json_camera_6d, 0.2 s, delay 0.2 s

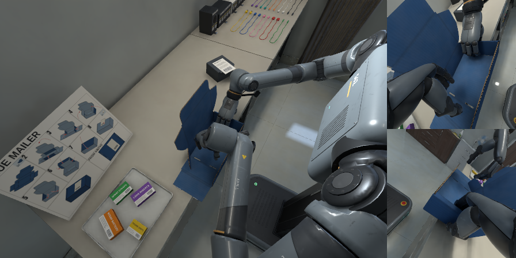R 163 -25 898, 4 53 85, -54 73 -43, 12, tips 16 38 121, 25 66 124, 6 67 124, -14 67 120. L 69 82 729, 13 67 73, 42 63 -66, 55, tips 17 -10 124, 27 -82 125, 6 -82 125, -16 -82 121. Base. Camera 1565, -4 -55 -84
{"right": {"position": [0.163, -0.025, 0.898], "rotation": [0.843, 0.437, -0.314, -0.537, 0.728, -0.427], "gripper": 0.012, "thumb": [0.016, 0.038, 0.121], "index": [0.025, 0.066, 0.124], "middle": [0.006, 0.067, 0.124], "ring": [-0.014, 0.067, 0.120]}, "left": {"position": [0.069, 0.082, 0.729], "rotation": [0.898, -0.392, 0.200, 0.420, 0.627, -0.656], "gripper": 0.055, "thumb": [0.017, -0.010, 0.124], "index": [0.027, -0.082, 0.125], "middle": [0.006, -0.082, 0.125], "ring": [-0.016, -0.082, 0.121]}, "base": [0.000, 0.000, 0.000]}

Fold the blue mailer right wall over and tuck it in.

{"right": {"position": [0.166, -0.019, 0.907], "rotation": [0.842, 0.430, -0.326, -0.537, 0.733, -0.418], "gripper": 0.000, "thumb": [0.022, 0.066, 0.106], "index": [0.024, 0.047, 0.117], "middle": [0.006, 0.057, 0.121], "ring": [-0.015, 0.064, 0.120]}, "left": {"position": [0.025, 0.114, 0.714], "rotation": [0.981, -0.186, 0.051, 0.180, 0.790, -0.587], "gripper": 0.051, "thumb": [0.017, -0.015, 0.124], "index": [0.027, -0.079, 0.125], "middle": [0.006, -0.080, 0.125], "ring": [-0.016, -0.081, 0.121]}, "base": [0.000, 0.000, 0.000]}
